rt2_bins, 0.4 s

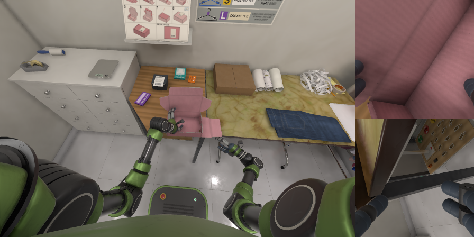R 484 -246 686, 57 63 -53, -27 -46 -84, 61, tips 0 -39 146, 12 38 147, -12 39 147. L 585 52 803, 85 -19 -50, -52 -50 -69, 114, tips 0 66 145, 12 -65 146, -12 -64 147. Base. Camera 99 7 1543, 55 5 -84, 9 -100 0

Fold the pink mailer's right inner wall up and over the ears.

0 133 128 156 121 123 133 131 128 128 128 128 128 128 128 128 128 128 128 128 128 128 128 1 128 128 128 128 128 128 128 128 128 128 128 128
